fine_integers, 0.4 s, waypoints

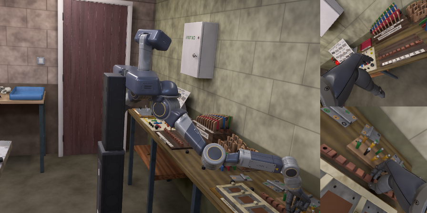R 567 -535 38, -18 -1 -98, 98 8 -18, 11, tips 15 34 124, 24 60 125, 6 60 125, -10 41 58, -21 41 52. L 222 609 289, -1 0 -100, -97 -26 1, 96, tips 15 12 123, 21 -106 124, 4 -106 125, -13 -107 122, -28 -104 102. Base. Camera -370 -1397 710, 33 92 -22, 94 -32 7
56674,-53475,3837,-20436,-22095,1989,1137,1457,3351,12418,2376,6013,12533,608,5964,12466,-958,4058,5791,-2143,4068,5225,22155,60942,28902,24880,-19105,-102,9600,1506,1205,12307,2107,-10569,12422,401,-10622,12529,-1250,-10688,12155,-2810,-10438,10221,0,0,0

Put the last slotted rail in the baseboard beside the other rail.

56557,-53467,11848,-20433,-22088,2001,0,1760,5168,11710,2186,5012,12131,609,5167,12067,-1058,4158,5691,-2154,4202,5088,22129,60949,28901,24875,-19101,-88,9600,1506,1205,12307,2107,-10569,12422,401,-10622,12529,-1250,-10688,12155,-2810,-10438,10221,-5,-10,-2
